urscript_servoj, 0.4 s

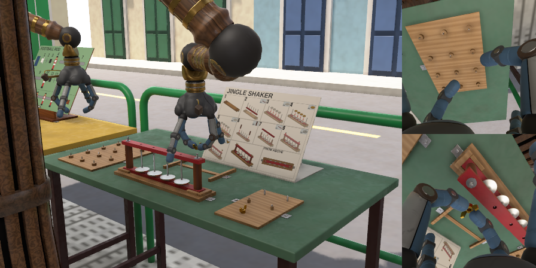R joints 74 49 -122 120 39 -89 -33, 445 -207 132, 0 -1 -100, -3 100 -1, 9, tips 0 -14 163, 121 0 174, -1 15 163, -122 0 175. L joints 85 78 -128 123 57 -67 -7, 423 413 181, 0 0 -100, -57 82 0, 55, tips 0 38 168, 146 0 157, 0 -37 168, -146 0 157. Torso joints 616. Base. Camera -557 -1135 520, 72 65 -24, 67 -74 -2
servoj([1.2921, 0.8578, -2.1264, 2.0912, 0.6890, -1.5530, -0.5820]) # right
rq_move(243) # right
set_thumb([0.000, -0.014, 0.163]) # right
set_index([0.121, 0.000, 0.174]) # right
set_middle([-0.001, 0.015, 0.163]) # right
set_ring([-0.122, 0.000, 0.175]) # right
servoj([1.4859, 1.3585, -2.2300, 2.1447, 0.9925, -1.1711, -0.1135]) # left
rq_move(183) # left
set_thumb([0.000, 0.038, 0.168]) # left
set_index([0.146, 0.000, 0.157]) # left
set_middle([0.000, -0.037, 0.168]) # left
set_ring([-0.146, 0.000, 0.157]) # left
set_torso([0.616])
set_base([0.000, 0.000, 0.0000])

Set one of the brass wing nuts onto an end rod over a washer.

servoj([1.0126, 0.8331, -2.0485, 2.1002, 0.7174, -1.6132, -0.7195]) # right
rq_move(255) # right
set_thumb([0.000, -0.011, 0.161]) # right
set_index([0.121, 0.000, 0.175]) # right
set_middle([0.000, 0.009, 0.160]) # right
servoj([1.4872, 1.3583, -2.2308, 2.1448, 0.9916, -1.1697, -0.1142]) # left
rq_move(182) # left
set_index([0.147, 0.000, 0.157]) # left
set_base([0.000, 0.000, -0.0003])
